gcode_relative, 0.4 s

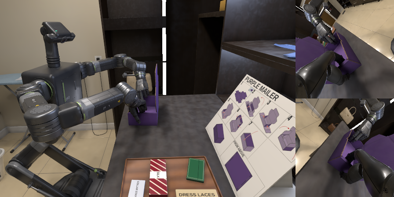R 496 -108 35, 23 6 -97, -5 100 5, 20, tips 15 31 123, 22 66 125, 5 66 125, -10 44 56, -22 42 51. L 481 111 34, 23 -3 -97, -4 100 -4, 21, tips 14 -28 124, 23 -65 125, 6 -65 125, -10 -43 55, -22 -40 52. Base. Camera 665 -903 484, -14 91 -39, 99 13 -4

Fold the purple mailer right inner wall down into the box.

T1 G91 G1 X-0.9 Y-0.3 Z0.4 A0.0 B-0.1 C0.0 S41.1
T1 M100 (thumb) -0.1 -2.3 0.5
T1 M100 (index) 0.5 2.1 0.5
T1 M100 (middle) 0.5 2.5 0.5
T1 M100 (ring) -0.8 -3.2 7.2
T1 M100 (little) 0.5 -1.6 4.4
T2 G91 G1 X-0.5 Y-0.3 Z0.3 A0.0 B-0.1 C0.0 S40.6
T2 M100 (thumb) 0.5 2.8 0.0
T2 M100 (index) 0.0 -3.1 0.0
T2 M100 (middle) 0.0 -3.1 0.0
T2 M100 (ring) -0.8 0.1 11.1
T2 M100 (little) 0.4 0.5 4.2
